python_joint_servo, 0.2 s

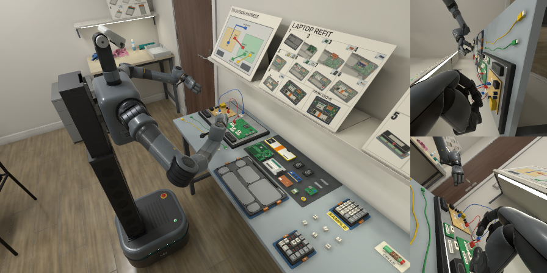R joints 17 74 -49 117 -16 3 63, 531 -123 109, 48 34 -81, 40 74 54, 10, tips 17 28 108, 26 65 109, 6 44 75, -13 40 66. L joints 26 76 -47 82 -20 50 24, 603 297 114, 70 -32 -64, 26 95 -19, 0, tips 14 -45 106, 24 -49 108, 6 -44 71, -13 -41 63. Torso joints 630. Base. Camera -11 -1042 877, 33 71 -62, 89 -46 -6
right.servo_j([0.302, 1.287, -0.848, 2.042, -0.288, 0.048, 1.106])
right.gripper.move(0.010)
right.move_thumb(0.017, 0.028, 0.108)
right.move_index(0.026, 0.065, 0.109)
right.move_middle(0.006, 0.044, 0.075)
right.move_ring(-0.013, 0.040, 0.066)
left.servo_j([0.457, 1.334, -0.823, 1.425, -0.350, 0.881, 0.425])
left.gripper.move(0.000)
left.move_thumb(0.014, -0.045, 0.106)
left.move_index(0.024, -0.049, 0.108)
left.move_middle(0.006, -0.044, 0.071)
left.move_ring(-0.013, -0.041, 0.063)
torso.move(0.630)
base.move(0.000, 0.000, 0.000)

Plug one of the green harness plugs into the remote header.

right.servo_j([0.360, 1.241, -0.943, 2.124, -0.244, -0.141, 1.185])
right.move_thumb(0.017, 0.028, 0.107)
right.move_ring(-0.013, 0.040, 0.067)
left.servo_j([0.456, 1.335, -0.822, 1.427, -0.350, 0.878, 0.426])
left.move_thumb(0.017, -0.044, 0.107)
left.move_index(0.024, -0.048, 0.107)
left.move_middle(0.006, -0.044, 0.069)
left.move_ring(-0.013, -0.041, 0.062)
